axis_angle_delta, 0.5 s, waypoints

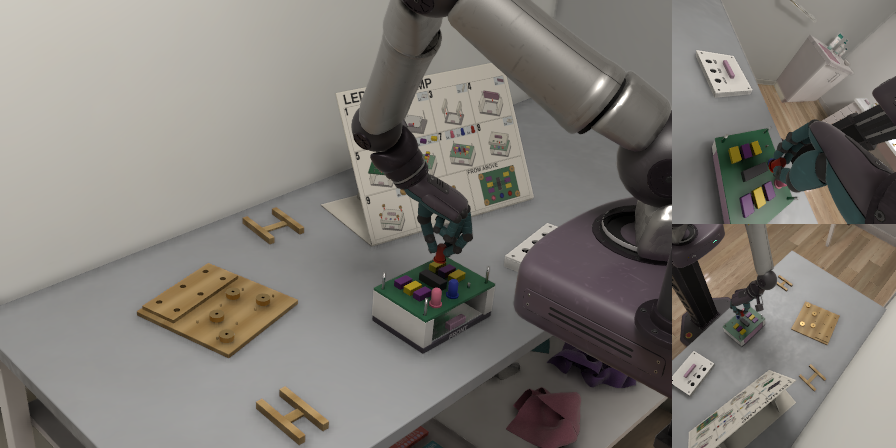R 417 -41 151, 0 0 -100, -77 -64 0, 7, tips 15 37 125, 25 58 126, 6 60 125, -10 43 56, -22 42 51. Base. Camera -356 961 891, 62 -61 -49, -69 -73 3

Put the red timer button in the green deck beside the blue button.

position: -3.2 -4.5 -3.5; rotation: 0.00 0.00 -1.00 11.9; gripper: 0.0; thumb: 0.1 1.2 -0.4; index: -0.2 -0.6 -0.2; middle: 0.0 -0.6 -0.3; ring: 0.0 0.0 0.0; little: 0.1 -0.1 0.1
base: 0.0 0.0 0.0
